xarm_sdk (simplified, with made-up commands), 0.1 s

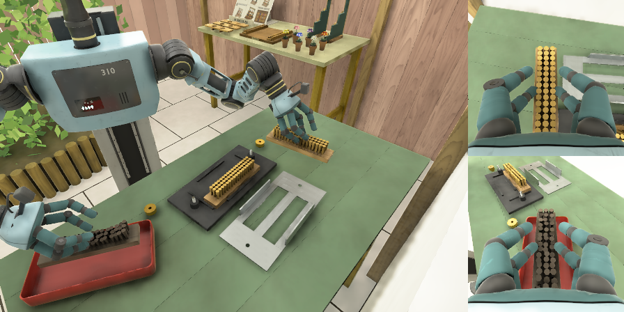R 499 -73 121, 9 84 -54, 99 -11 0, 38, tips 19 -27 131, 19 27 131, -19 22 131, -19 -22 131. L 393 514 129, 56 37 -74, 54 -84 -1, 38, tips 19 27 131, 19 -27 131, -19 -22 131, -19 22 131. Base. Camera 916 107 582, -72 26 -64, 36 93 -3
right.set_servo_cartesian([499.1, -72.8, 121.5, -179.8, -57.6, 83.4])
right.set_gripper_position(287)
right.move_thumb(19.0, -27.1, 130.7)
right.move_index(18.6, 26.9, 130.9)
right.move_middle(-18.6, 21.7, 131.0)
right.move_ring(-18.6, -21.6, 130.8)
left.set_servo_cartesian([392.7, 514.2, 129.3, -179.4, -42.1, 32.4])
left.set_gripper_position(287)
left.move_thumb(18.6, 26.8, 131.2)
left.move_index(18.6, -27.0, 131.0)
left.move_middle(-18.6, -21.7, 131.4)
left.move_ring(-18.6, 21.7, 131.5)
base.move(0.0, 0.0, 0.0)

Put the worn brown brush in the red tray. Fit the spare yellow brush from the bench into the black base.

right.set_servo_cartesian([503.6, -81.2, 108.2, -180.1, -57.2, 82.9])
right.set_gripper_position(284)
right.move_thumb(19.0, -27.5, 130.8)
right.move_index(18.6, 26.4, 130.8)
right.move_middle(-18.6, 4.2, 125.2)
right.move_ring(-18.6, -4.1, 125.1)
left.set_servo_cartesian([389.2, 482.9, 129.1, -179.5, -41.5, 20.4])
left.set_gripper_position(291)
left.move_thumb(18.6, 27.0, 131.2)
left.move_index(18.6, -26.9, 131.1)
left.move_middle(-18.6, -3.8, 125.5)
left.move_ring(-18.6, 3.8, 125.5)
